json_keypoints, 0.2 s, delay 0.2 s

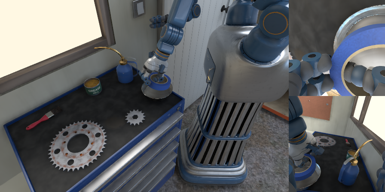R 413 -52 247, 69 72 -7, 72 -68 12, 115, tips 0 -72 116, 15 70 117, -15 70 117. L 481 166 101, 41 20 -89, -80 -40 -46, 11, tips 0 18 108, 15 -15 108, -15 -15 107. Camera 453 798 618, 7 -72 -70, -100 -4 -5
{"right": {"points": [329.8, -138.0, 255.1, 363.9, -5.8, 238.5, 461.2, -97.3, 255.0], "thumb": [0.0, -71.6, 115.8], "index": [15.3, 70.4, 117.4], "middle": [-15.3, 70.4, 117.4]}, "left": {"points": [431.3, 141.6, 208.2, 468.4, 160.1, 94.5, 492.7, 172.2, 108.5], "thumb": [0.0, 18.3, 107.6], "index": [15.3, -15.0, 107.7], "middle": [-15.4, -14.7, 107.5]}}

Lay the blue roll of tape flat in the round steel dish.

{"right": {"points": [330.1, -137.8, 255.0, 364.1, -5.6, 238.4, 461.5, -97.1, 254.9]}, "left": {"points": [431.4, 141.6, 173.9, 472.5, 162.1, 62.6, 488.4, 170.0, 71.7], "thumb": [0.0, 3.4, 94.6], "index": [15.3, -5.2, 102.3], "middle": [-15.4, -5.8, 102.2]}}
